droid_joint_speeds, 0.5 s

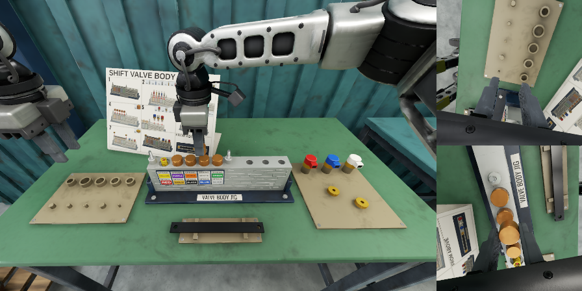R joints 110 13 -104 86 -69 83 -14, 446 -10 174, -1 0 -100, -99 12 0, 28. L joints 119 56 -110 102 -74 91 -54, 436 275 201, 1 0 -100, 99 -12 1, 30. Torso joints 438. Base. Head -8 40. Camera 124 -11 441, 76 -10 -64, -13 -99 0

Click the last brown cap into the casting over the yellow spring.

[-0.16, -0.61, 0.03, -0.71, -0.01, 0.04, -0.08, 1.00, 0.00, 0.00, 0.00, 0.00, 0.00, 0.00, 0.00, 0.72, 0.000, 0.000, 0.000, 0.000, 0.00, 0.00]
